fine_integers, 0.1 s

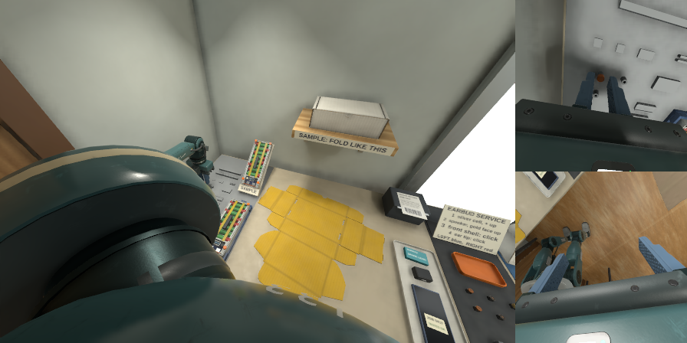R 284 -395 400, 0 0 -100, 0 -100 0, 110. L 306 668 32, 0 0 -100, 43 -90 0, 21. Base. Head 47 41. Camera 87 62 612, 51 55 -66, 73 -68 0
28365,-39453,40004,-31409,-2,8,11000,30558,66844,3162,-30624,-6924,-33,2116,0,0,0,8194,7202

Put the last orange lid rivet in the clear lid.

28363,-39456,40003,-31409,-1,6,11000,30544,66906,2519,-30615,-6927,-46,2116,-5,-18,4,8178,7199
